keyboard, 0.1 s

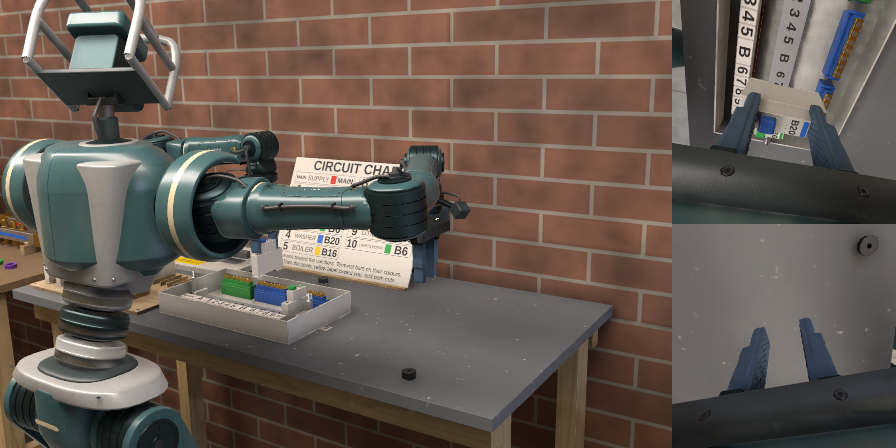R 153 425 1392, 0 100 0, -58 0 -82, 30. L -165 412 1596, -1 100 -1, 58 1 81, 44. Base. Camera 569, -1 23 97, 100 3 0

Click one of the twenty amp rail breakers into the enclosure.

L> d10 f18 s8 x9
